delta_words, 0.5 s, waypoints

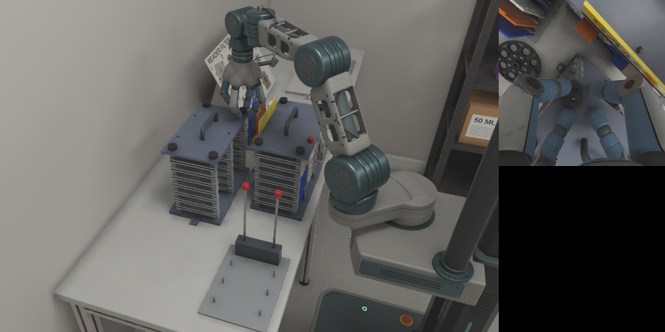R -16 700 1169, -1 100 0, -39 0 -92, 38, tips 0 -31 159, 27 0 158, 0 26 158, -25 0 157. Base. Camera 951, 0 62 79, 100 -1 0

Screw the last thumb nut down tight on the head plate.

R right 2 away 12 cw 1 close 6t500506497i499500499m500500500r500500500 B500500500
